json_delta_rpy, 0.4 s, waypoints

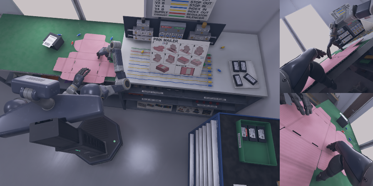R 532 -294 864, 3 3 -100, 44 89 4, 96, tips 15 -12 123, 21 106 124, 1 110 125, -13 107 122, -28 104 102. L 390 -130 872, 58 -51 -63, -47 42 -77, 96, tips 15 15 122, 21 -106 124, 4 -106 125, -13 -107 122, -28 -104 102. Base. Camera -367 -409 2140, 38 -8 -92, -22 -97 -1

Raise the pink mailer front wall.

{"right": {"position": {"x": -1.1, "y": 0.3, "z": -9.0}, "rotation": {"roll": -1.5, "pitch": 1.7, "yaw": 0.4}, "thumb": {"thumb_x": -0.2, "thumb_y": -0.7, "thumb_z": 0.1}, "index": {"index_x": 0.0, "index_y": -0.1, "index_z": 0.0}, "middle": {"middle_x": 4.1, "middle_y": -5.5, "middle_z": 1.2}, "ring": {"ring_x": 0.0, "ring_y": -0.1, "ring_z": 0.0}}, "left": {"position": {"x": 7.4, "y": -3.3, "z": 57.6}, "rotation": {"roll": 1.6, "pitch": 1.9, "yaw": 0.2}, "thumb": {"thumb_x": 0.1, "thumb_y": -4.1, "thumb_z": 1.0}}, "base": {"forward": 0.1, "left": -0.1, "turn_left": 0.0}}
